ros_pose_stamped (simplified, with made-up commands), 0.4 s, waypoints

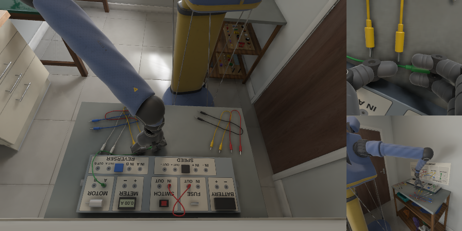R 669 -479 3, 2 -12 -99, -18 98 -12, 19, tips 0 -22 158, 15 20 159, -15 20 159. Base. Camera 961 -482 793, -49 17 -86, 21 97 8
pose: {position: {x: 0.6693, y: -0.4790, z: 0.0035}, orientation: {x: -0.093, y: 0.994, z: -0.061, w: 0.002}}
gripper: {position: 0.0192}
thumb: {thumb_x: 0.0000, thumb_y: -0.0218, thumb_z: 0.1583}
index: {index_x: 0.0152, index_y: 0.0201, index_z: 0.1590}
middle: {middle_x: -0.0152, middle_y: 0.0197, middle_z: 0.1589}
base: {forward: 0.0000, left: 0.0000, turn_left: 0.000}

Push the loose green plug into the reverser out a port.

pose: {position: {x: 0.6694, y: -0.4790, z: 0.0041}, orientation: {x: -0.093, y: 0.994, z: -0.061, w: 0.002}}
thumb: {thumb_x: 0.0000, thumb_y: -0.0220, thumb_z: 0.1575}
index: {index_x: 0.0152, index_y: 0.0206, index_z: 0.1602}
middle: {middle_x: -0.0152, middle_y: 0.0199, middle_z: 0.1601}
base: {forward: 0.0001, left: 0.0007, turn_left: 0.001}
